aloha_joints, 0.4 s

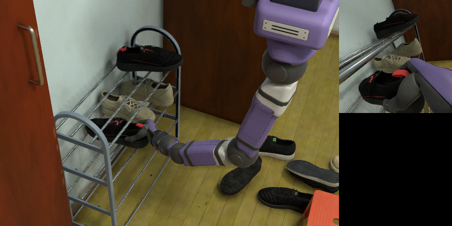R joints 6 5 63 26 -4 81, 547 -162 450, 86 11 -49, 12 -99 0, 59, tips 15 4 123, 21 79 123, 3 78 123, -13 80 120, -28 91 104. Torso joints 17. Base. Camera -167 1093 1819, 30 -68 -66, -91 -42 2
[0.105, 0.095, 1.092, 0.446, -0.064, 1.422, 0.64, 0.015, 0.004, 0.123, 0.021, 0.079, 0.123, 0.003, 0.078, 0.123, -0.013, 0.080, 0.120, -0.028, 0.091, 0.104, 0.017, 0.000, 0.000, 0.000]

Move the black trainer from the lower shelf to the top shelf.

[0.114, 0.059, 1.142, 0.430, 0.003, 1.467, 0.46, 0.016, 0.036, 0.118, 0.021, 0.063, 0.121, 0.004, 0.062, 0.119, -0.013, 0.075, 0.119, -0.028, 0.089, 0.105, 0.017, 0.000, 0.000, 0.000]
